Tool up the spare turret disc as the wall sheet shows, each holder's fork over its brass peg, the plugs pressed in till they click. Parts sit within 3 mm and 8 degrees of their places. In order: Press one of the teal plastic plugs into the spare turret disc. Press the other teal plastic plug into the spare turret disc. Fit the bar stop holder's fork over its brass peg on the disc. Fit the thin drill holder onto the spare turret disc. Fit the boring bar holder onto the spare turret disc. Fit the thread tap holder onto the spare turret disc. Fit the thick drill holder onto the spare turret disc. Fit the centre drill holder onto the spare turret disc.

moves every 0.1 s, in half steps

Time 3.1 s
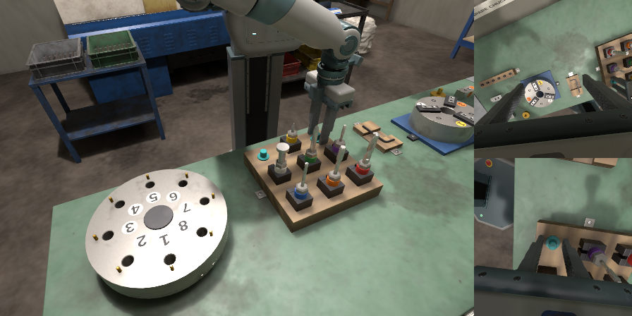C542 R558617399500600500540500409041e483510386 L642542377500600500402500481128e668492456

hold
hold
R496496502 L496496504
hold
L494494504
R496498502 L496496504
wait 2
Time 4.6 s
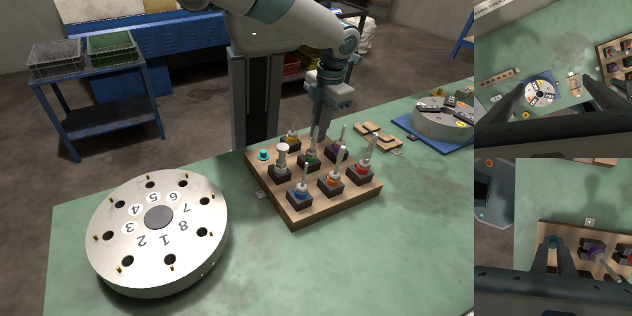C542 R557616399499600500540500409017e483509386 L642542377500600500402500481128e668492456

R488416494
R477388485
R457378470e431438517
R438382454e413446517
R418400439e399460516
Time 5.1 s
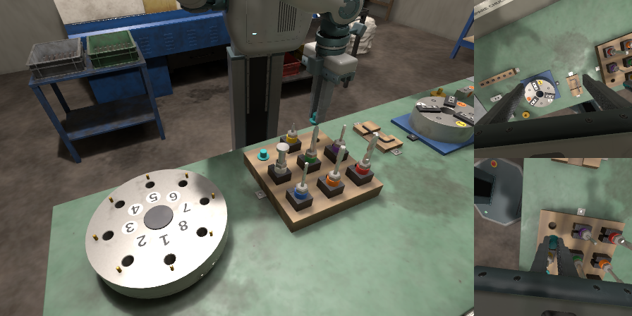C542 R552595395500600500541500409017e472498389 L642542377500600500402500481128e668492456

R405422426e391478514
R395448418e389494512
R387472412e392510510
R383490410e398520510
R381500407e402528510
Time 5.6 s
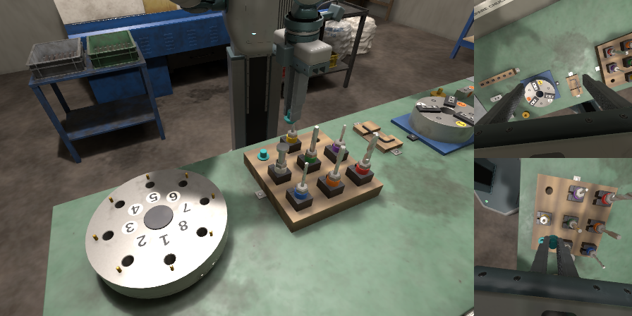C542 R533585380500600501541500409017e449496392 L642542377500600500402500481128e668492456

R381508409e410532511
R383512408e416536511
R383518410500502500500e424538511
R383524410e432540511
R385532410e440542510
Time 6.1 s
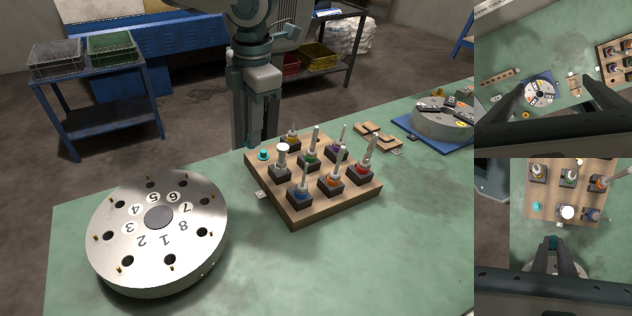C542 R507588359501600501540501408017e431503395 L642542377500600500402500481128e668492456

R387538412e450546506
R393550418e460548502
R405562426e470550499
R426564443
R453560466
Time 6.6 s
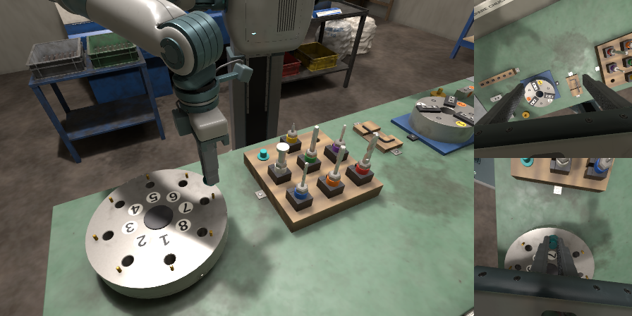C542 R486599343501600501540501408017e422513396 L642542377500600500402500481128e668492456

R477544483
hold
R498508500
hold
hold
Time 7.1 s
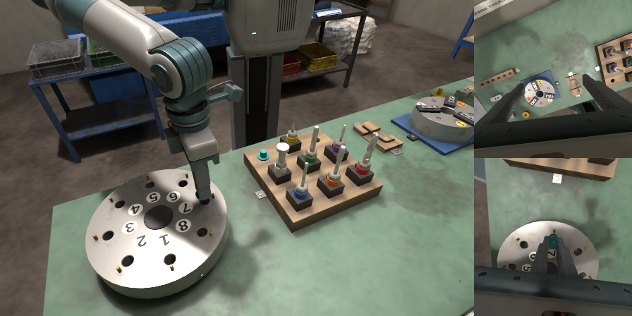C542 R483605340500600501540501408017e421516396 L642542377500600500402500481128e668492456

hold
hold
hold
R502498504
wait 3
R500500502
R500506502498500500500
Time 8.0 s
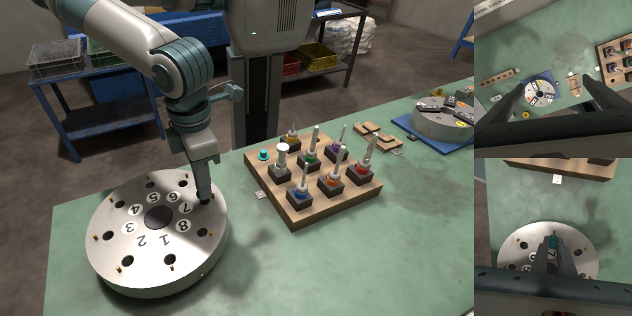C542 R483605341500600501540501408017e422516396 L642542377500600500402500481128e668492456

R498516500
R498522500
R498528502
R498530502
R500534502
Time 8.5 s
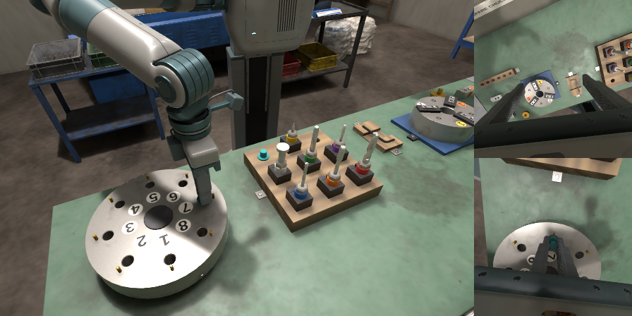C542 R483609340500600500540500408017e422518395 L642542377500600500402500481128e668492456

R500536502
R500542502
R500544502500498500500
R500538502
R498518502
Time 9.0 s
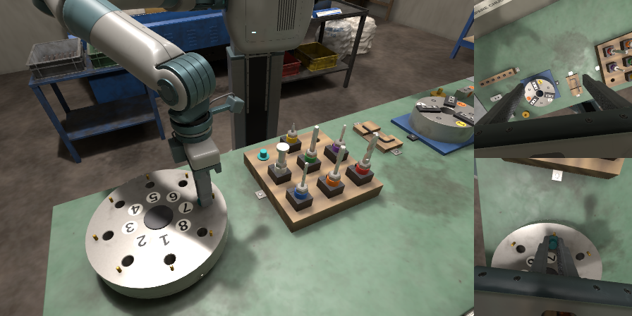C542 R483610340500600499540499408017e422519395 L642542378500600500402500481128e668492456

R498496502
R498492502e502488502
R500490502e504490500
hold
hold
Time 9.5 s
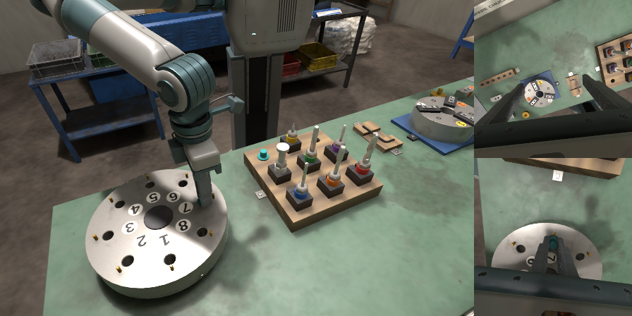C542 R483610340500600500540500408017e422518395 L642542377500600500402500481128e668492456

hold
hold
R500490502500500500524
hold
hold
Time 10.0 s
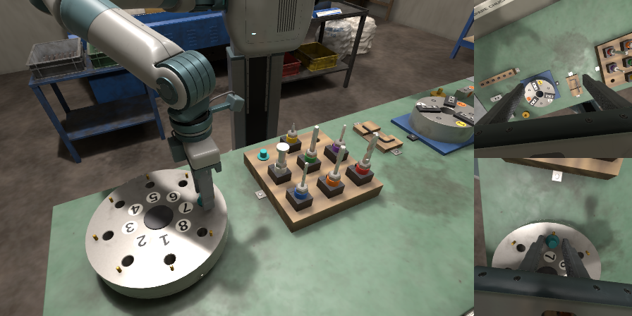C542 R483609340500600500540500408041e422518395 L642542377500600500402500481128e668492457

hold
R500486502
R500460502
R504424506
R509394516
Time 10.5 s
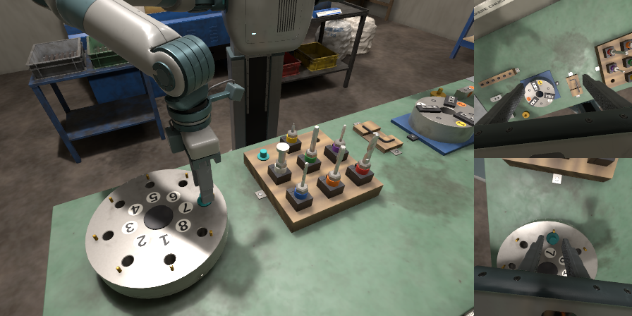C542 R484602341500600500540500408041e422515396 L642542377500600500402500481128e668492456

R521390531
R534410547
R552442566e514458507
R569470587
R580490601
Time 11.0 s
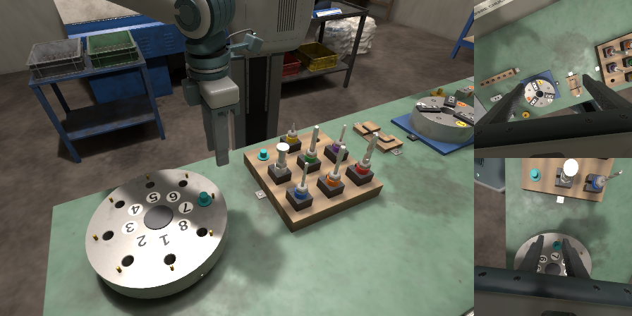C542 R493588352500600500540500409041e423506398 L642542377500600500402500481128e668492456

R586504609
R588518611e547486484
R588536609e557492478
R580556603
R573578593
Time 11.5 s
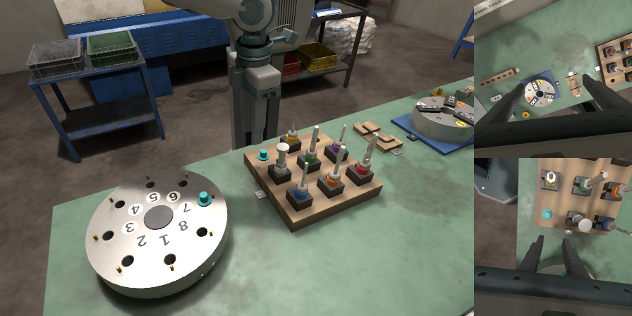C542 R510593371499600499540500408041e432502395 L642542377500600500402500481128e668492456

R557594574
R538606551
R521602531e531552473
R507586516
R502558506
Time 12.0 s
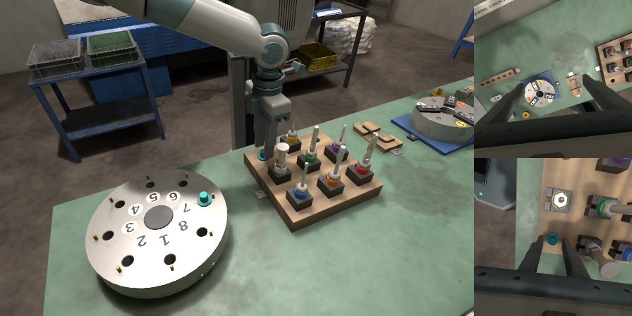C542 R518613381499600500540500408041e441511389 L642542377500600500402500481128e668492456

R500530504
hold
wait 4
R498498500
R496498500
hold
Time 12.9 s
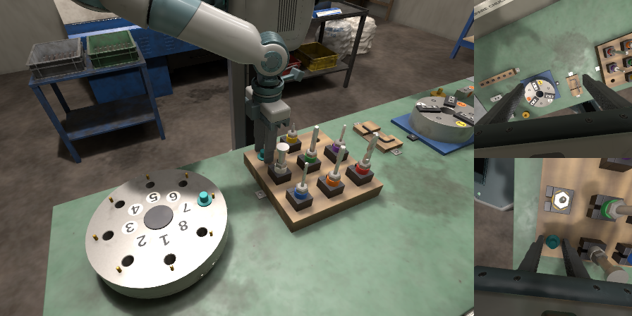C542 R518617382500600500540500408041e441513388 L642542377500600500402500481128e668492456

hold
hold
hold
R500498502500500500460
hold
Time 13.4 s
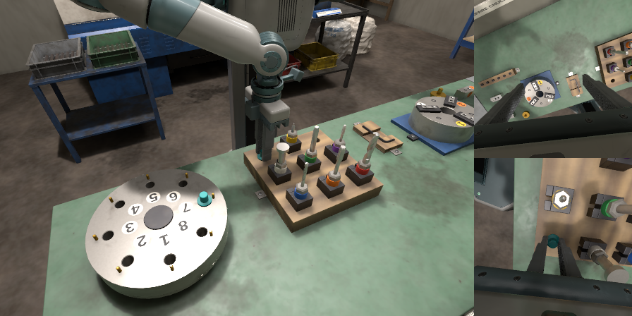C542 R518617381499600500540500408017e441513388 L642542377500600500402500481128e668492456

hold
hold
R498484502
R496456500
R486424491
R469400481
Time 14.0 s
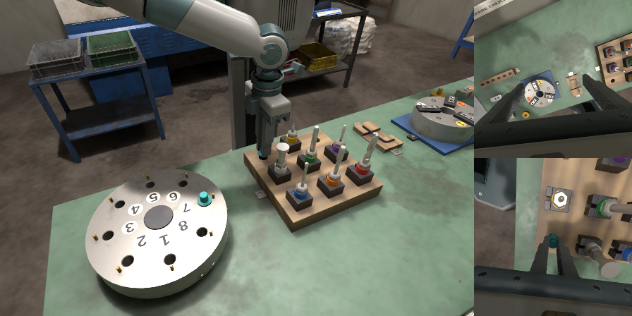C542 R518611381500600500540500408017e440511390 L642542377500600500402500481128e668492456

R443402462e439456534
R418422441e425474537
R399450426500500500500e417494537
R389474416e419512533
R383488414e427520529
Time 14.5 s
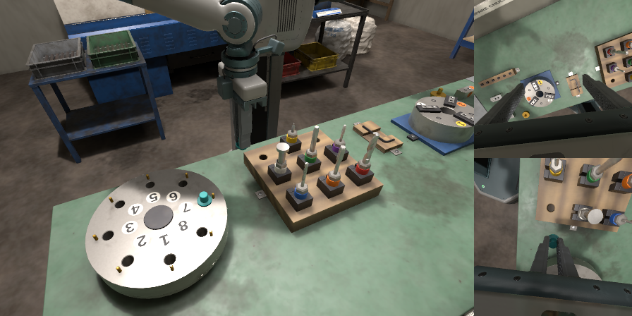C542 R502597369500600500540500409017e425506397 L642542377500600500402500481128e668492456

R381496411e435522528
R381498411
R383498412
R383498412
R381500413
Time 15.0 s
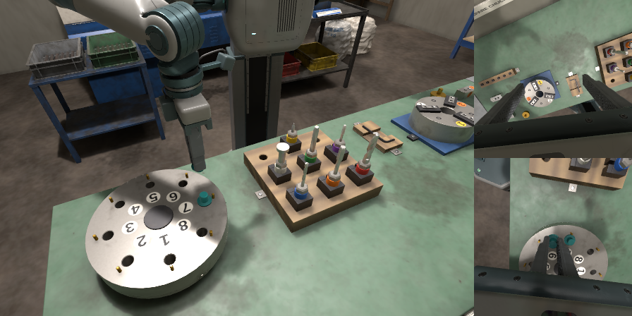C542 R478596351500600500540500409017e412511403 L642542377500600500402500481128e668492456

R381500413e478520509
R381500411
R383498412
R383500412
R387508416
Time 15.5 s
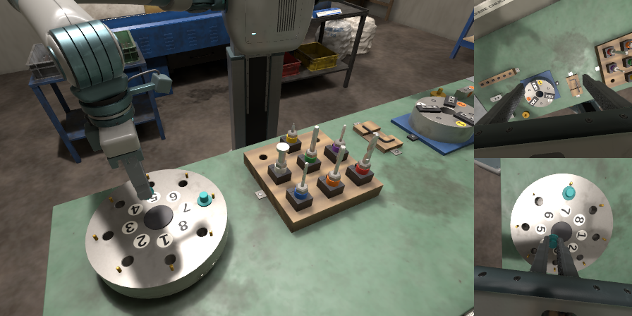C542 R453596333501600501540500409017e408516404 L642542377500600500402500481128e668492456

R395524420
R416538437
R446544458
R471538479
R490524492498500500500
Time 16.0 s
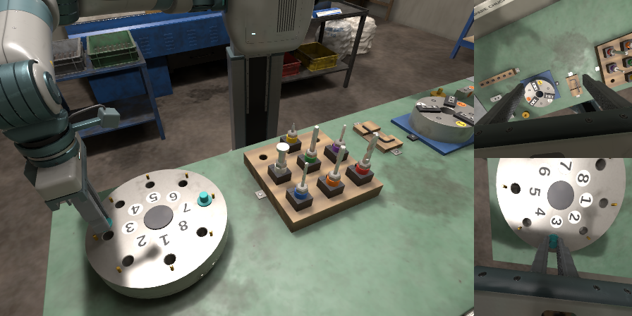C542 R437604321500600500540500408017e410522401 L641542377500600500402500481128e668492456

hold
hold
hold
hold
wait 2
R504496504
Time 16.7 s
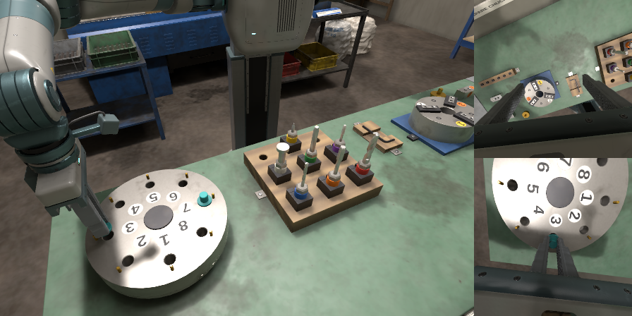C542 R437605320501600500540500408017e411523401 L642542377500600500402500481128e668492456

hold
hold
hold
hold
R500506504e510500492
R500516504500502502500
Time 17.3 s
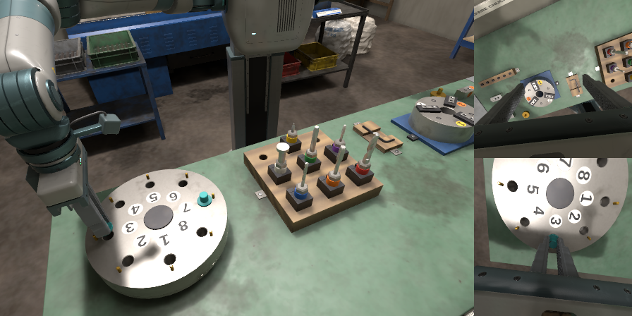C542 R437606320500600500540500408017e411523401 L642542377500600500402500481128e668492456

R500522504
R500526502
R500530502
R500534502
R500538504
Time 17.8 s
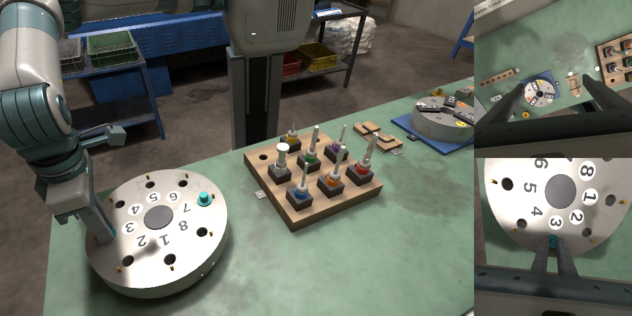C542 R437610320500600500539500408017e411525400 L642542377500600500402500481128e668492456

R500542504
R500542504
R500538504
R500518504
R500498504
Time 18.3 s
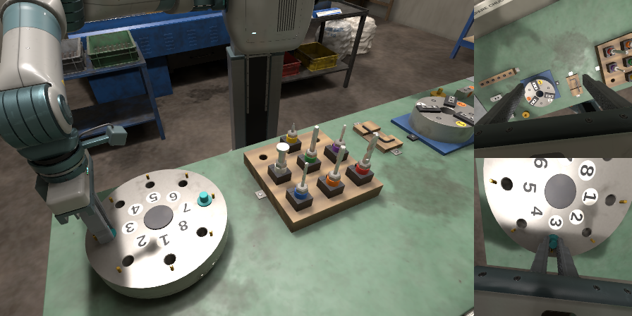C542 R437610320499600499539500408017e412525400 L642542377500600500402500481128e668492456

R500494504
hold
R500492504
hold
hold
hold
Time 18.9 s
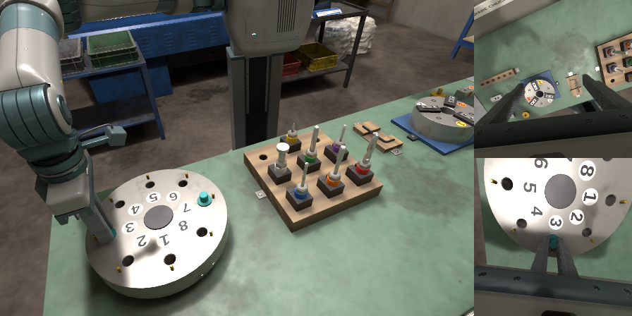C542 R437610320499600500539500408017e411525400 L642542377500600500402500481128e668492457

R502492504502498500524
hold
hold
R500498504500500500500
R500486502
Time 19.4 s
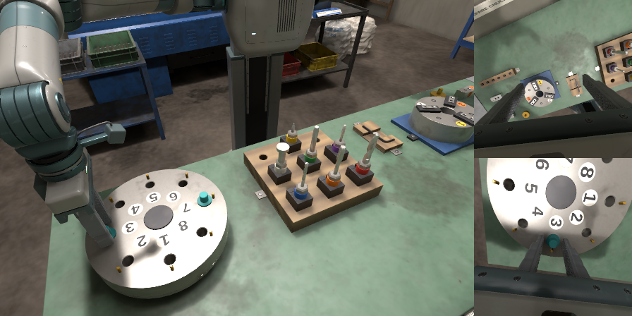C542 R437609320499600500540500408041e411525400 L642542377500600500402500481128e668492457

R500458502
R502426504
R506402506e508456502
R525398515500494500500e510450504
R555406528500486500500
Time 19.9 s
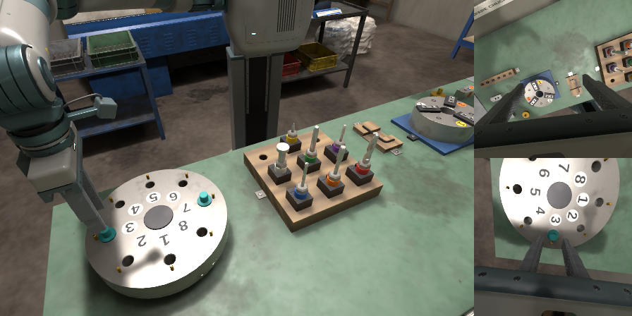C542 R438596321500600500541500409041e411518402 L641542377500600500402500481128e668492456

R584422543500470500503
R606438554502454500500
R620452561502438500504
R626464565502428500500e528474491
R630470567500424500503e535474487
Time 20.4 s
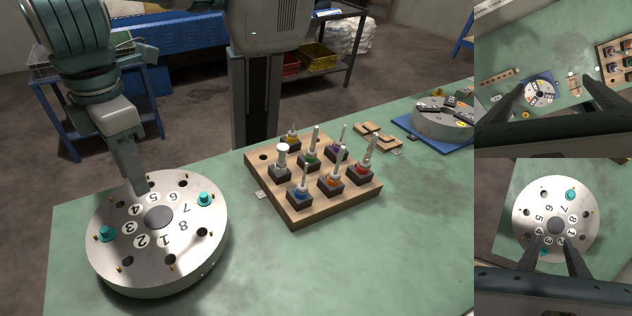C542 R459584330499600500568500427047e413511402 L642542377500600500402500481128e668492456

R632476567500422500500e541478484
R631484569502422500500e547484478
R632488567502422498500e553488474
R632492567502422498505e561490470
R632496567502422498500e567492469
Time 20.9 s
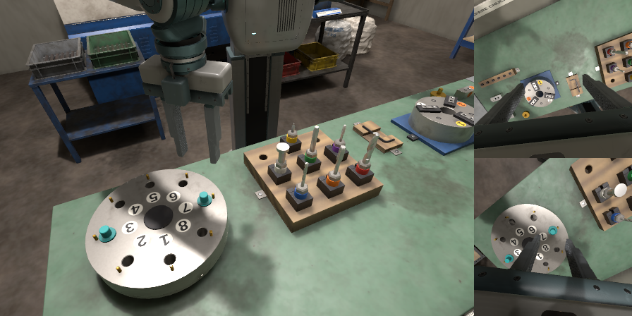C542 R486580343499600500597501474055e422506399 L642542377500600500402500481128e668492456

R632496569500422500503
R632498569500422500500
R632502567500428500500
R630510565502436498500e591502467
R616522558502452498500
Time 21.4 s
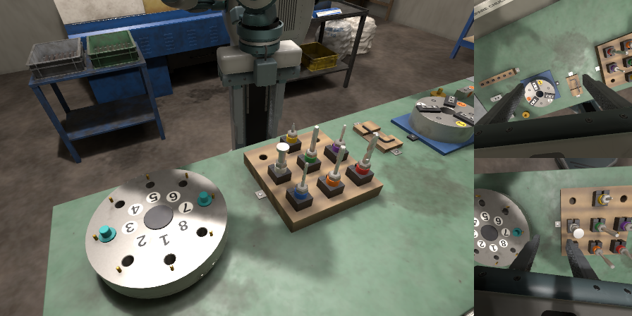C542 R514581356499600499596501526058e437505392 L642542377500600500402500481128e668492456

R592540547500468498500
R561566534500484498503
R531596519
R510616508e519564479
R500626504e513568480
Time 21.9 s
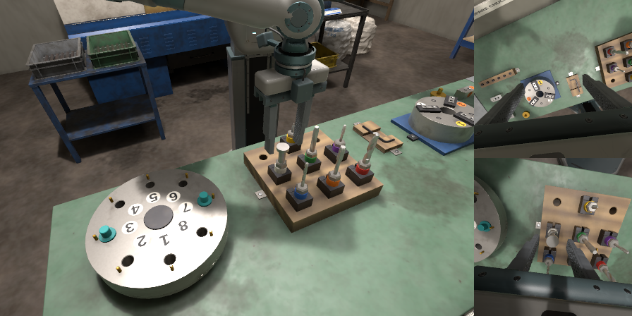C542 R527593362499600500592501540061e447511387 L642542377500600500402500481128e668492456

R498616502
R498592504
R498560504
R498530502
hold
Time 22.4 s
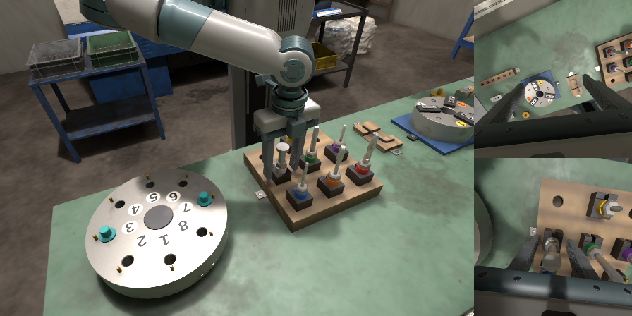C542 R527613362500600500592500540061e448521385 L642542377500600500402500481128e668492456

hold
hold
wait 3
R496498502
hold
hold
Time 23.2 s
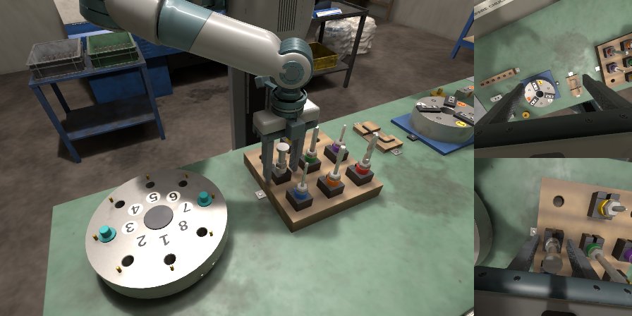C542 R526614362500600500592500540061e448521385 L642542377500600500402500481128e668492456

hold
R498498502500498500460
R498498502500498500460
R498500502500500500460
R498500502500500500490
R498496502500500500490
R498476502500500500490
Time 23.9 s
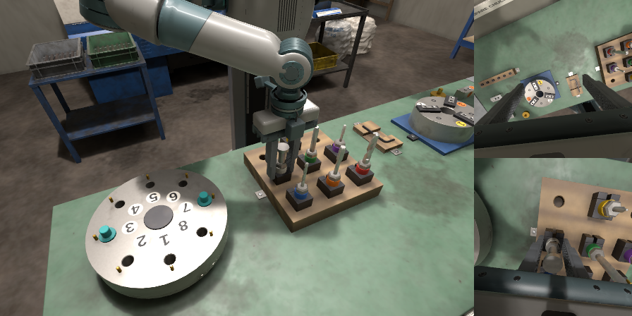C542 R526614362500600500592500540040e448521385 L642542377500600500402500481128e668492456

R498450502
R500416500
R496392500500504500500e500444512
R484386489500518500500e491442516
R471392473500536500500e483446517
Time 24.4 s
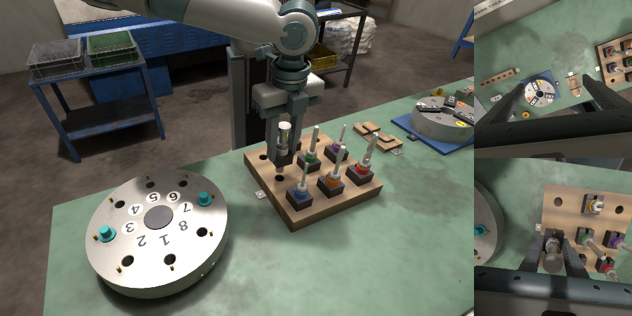C542 R525597361500600500594500535040e446513387 L642542377500600500402500481128e668492457

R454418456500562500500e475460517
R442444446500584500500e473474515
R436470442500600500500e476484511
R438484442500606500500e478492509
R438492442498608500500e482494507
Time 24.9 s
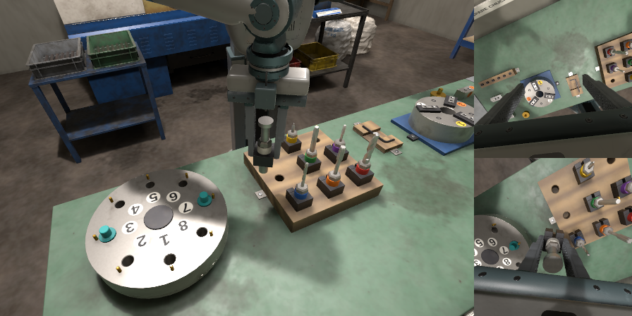C542 R514588350500600501596500474040e441507390 L642542377500600500402500481128e668492456

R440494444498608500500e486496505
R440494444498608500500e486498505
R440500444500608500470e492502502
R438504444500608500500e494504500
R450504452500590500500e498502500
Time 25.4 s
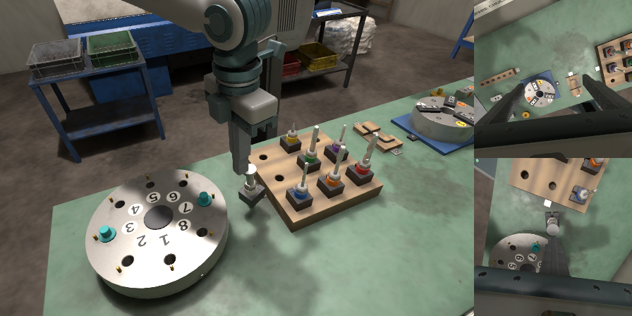C542 R502588338500600501551501414000e437506392 L642542377500600500402500481128e668492457

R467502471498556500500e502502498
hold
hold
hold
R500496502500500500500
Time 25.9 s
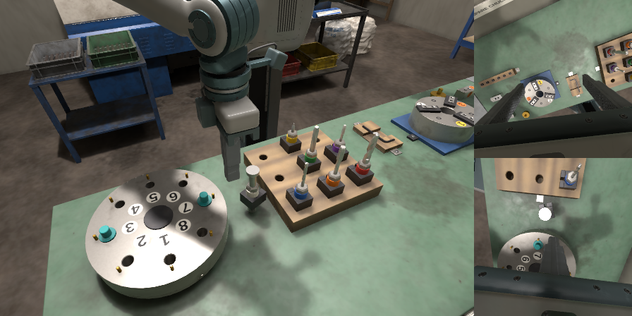C542 R499588335500600500535500407000e436506392 L642542377500600500402500481128e668492456

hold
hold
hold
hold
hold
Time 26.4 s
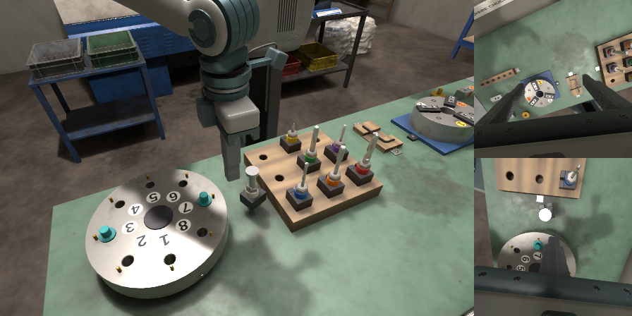C542 R499588335500600500536500407000e437506392 L642542377500600500402500481128e668492456

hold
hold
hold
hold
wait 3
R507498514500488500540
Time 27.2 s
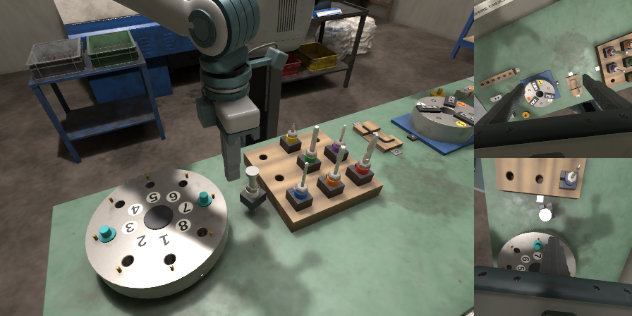C542 R499588335500600500536500407000e437506392 L642542377500600500402500481128e668492456

R519498527500476500540
R534500541500464500540
R542502550500458500529
R542510550500456500500
R534520541500458500500
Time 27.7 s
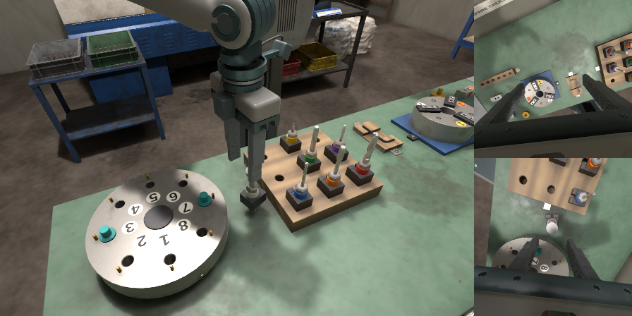C542 R506589342500600500556500417060e438506392 L642542377500600500402500481128e668492456

R523542529500470500500
R511564518500482500500
R504586510e511542484
R500596506500496498500e509548484
R500594502
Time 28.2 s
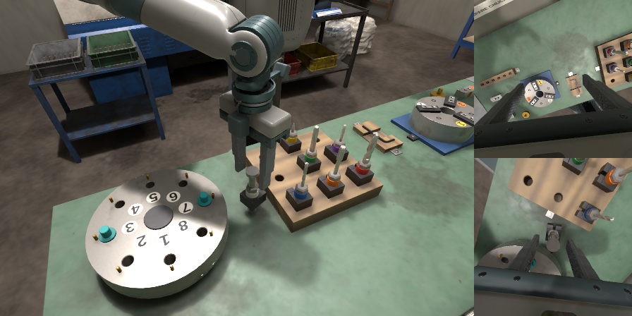C542 R509602346500600500567500426060e439512390 L642542377500600500402500481128e668492456

R500582502
R498564502
R498546502
R498526502
hold
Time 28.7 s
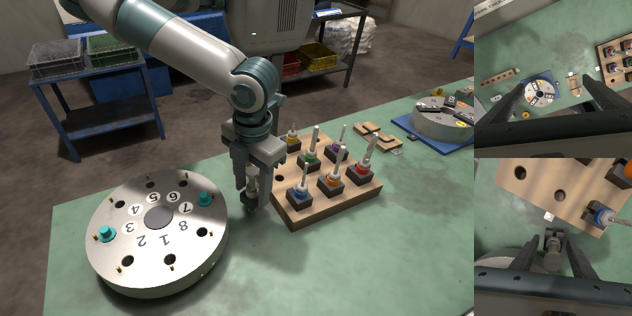C542 R509615346500600500567500426060e440519388 L642542377500600500402500481128e668492456

hold
hold
hold
R498498502500500500460
R498498502500500500460
R498498502500500500460
